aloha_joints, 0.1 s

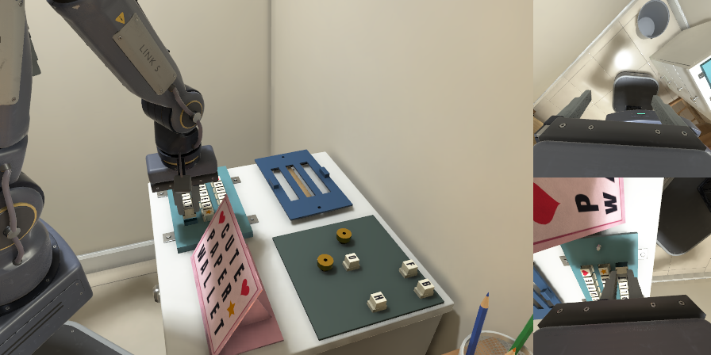R joints 5 12 -17 132 -14 26 -55, 325 -285 774, 12 12 -99, -70 71 0, 17. L joints -28 7 -9 107 -19 73 26, 368 168 958, 0 0 -100, 0 -100 0, 110. Torso joints 399. Base. Camera -94 -667 1226, 72 37 -58, 46 -89 -1
[-0.496, 0.128, -0.164, 1.870, -0.324, 1.280, 0.447, 1.00, 0.084, 0.213, -0.299, 2.302, -0.239, 0.450, -0.966, 0.15, 0.399, 0.000, 0.000, 0.000]

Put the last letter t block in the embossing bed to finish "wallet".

[-0.496, 0.128, -0.164, 1.870, -0.324, 1.280, 0.447, 1.00, 0.101, 0.247, -0.296, 2.304, -0.232, 0.411, -0.979, 0.12, 0.399, 0.000, 0.000, 0.000]
